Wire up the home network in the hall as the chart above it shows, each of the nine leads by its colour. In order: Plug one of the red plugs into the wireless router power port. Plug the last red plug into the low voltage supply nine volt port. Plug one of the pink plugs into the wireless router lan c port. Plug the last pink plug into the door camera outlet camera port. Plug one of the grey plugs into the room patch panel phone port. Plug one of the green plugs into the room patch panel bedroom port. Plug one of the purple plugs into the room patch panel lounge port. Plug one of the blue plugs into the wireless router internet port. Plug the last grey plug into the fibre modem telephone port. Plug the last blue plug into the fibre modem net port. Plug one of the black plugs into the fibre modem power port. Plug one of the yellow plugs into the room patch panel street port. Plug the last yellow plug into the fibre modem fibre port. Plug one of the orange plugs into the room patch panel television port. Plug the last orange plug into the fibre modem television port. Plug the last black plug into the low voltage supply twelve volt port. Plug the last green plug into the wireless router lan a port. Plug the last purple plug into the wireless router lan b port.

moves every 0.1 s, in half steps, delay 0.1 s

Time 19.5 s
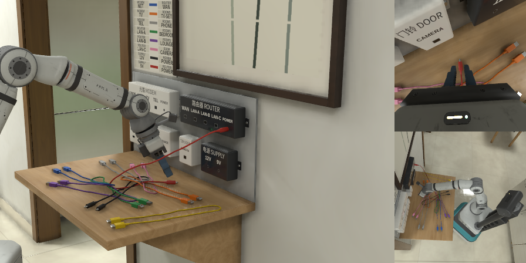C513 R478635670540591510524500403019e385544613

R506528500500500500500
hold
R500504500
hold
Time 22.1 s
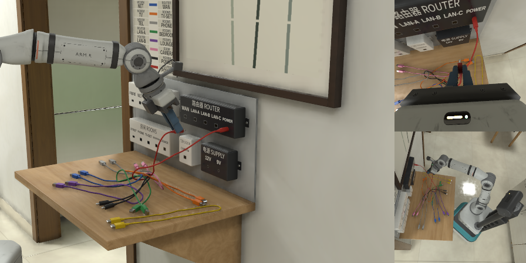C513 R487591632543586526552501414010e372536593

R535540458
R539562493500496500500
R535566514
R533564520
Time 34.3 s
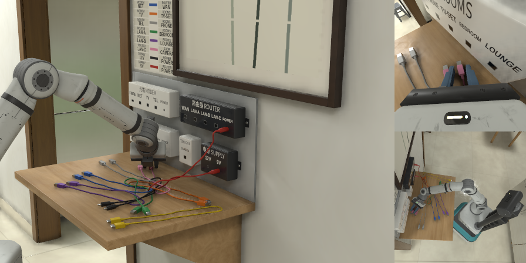C513 R460640712498566575600501502027e396553621

R502500500500500500473
hold
R500500500
hold
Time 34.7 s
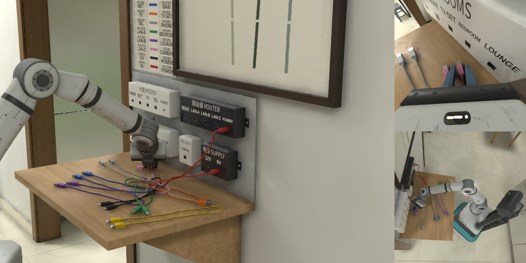C513 R460640712498566575600501502017e396553621

hold
hold
R500496500
R498478496
R497458488500502498500
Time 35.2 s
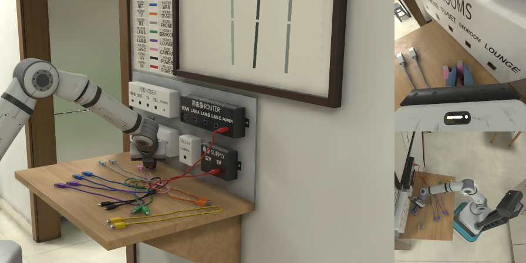C513 R460639712498566575600501502014e396553621

R494444468500508498500
R496442446500514500500
R501440424500522500500
R512440413500528500500
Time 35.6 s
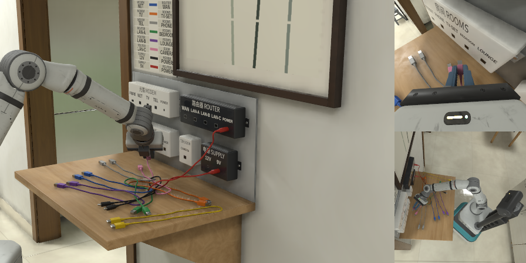C513 R459628704504566575600500494014e390547615

R530436412500532500500
R550436419500534500500
R558436422500534500500
R558434422500534500500
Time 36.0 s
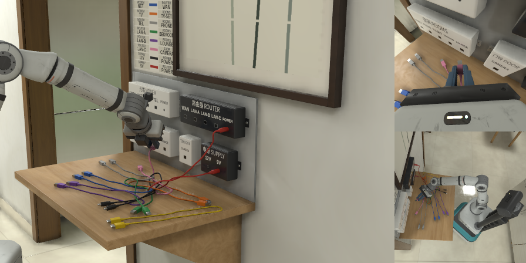C513 R467615687521566572596500472014e380540604

R556432420498534500500
R556432420498534500500
R556434420500534500500
R554434420500534500500
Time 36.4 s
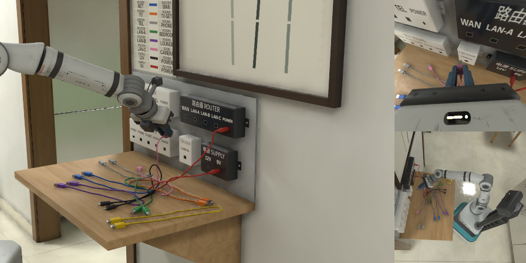C513 R478601670538566565586500449014e374537597

R554434420500534500500
R554434418500534498500
R558440418500534498500
R561452424500534500500
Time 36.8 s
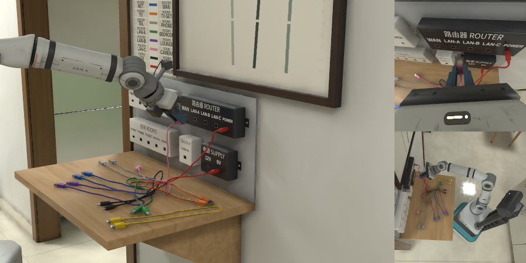C513 R490588653552566554572500430014e371536593

R562486448498528500500
R558522476498518500500
R546540499500510500500
R530536508
